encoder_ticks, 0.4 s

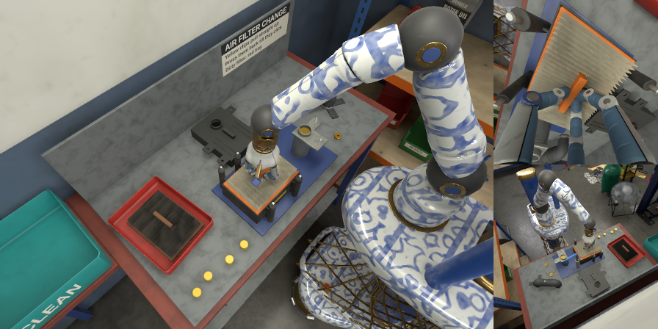R joints -18 29 16 111 -19 40 45, 447 205 952, 6 -5 -100, 100 2 6, 4, tips 0 -18 146, 5 4 146, -5 4 145. Torso joints 588. Base. Camera 161 576 1725, 36 -39 -85, -73 -69 1
1847,2384,2225,3313,1835,2504,2556,4,0,-18,146,5,4,146,-5,4,145,588,0,0,2048

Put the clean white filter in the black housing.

1882,2409,2241,3301,1861,2500,2513,24,0,7,131,-23,-14,120,23,-13,120,588,0,0,2048
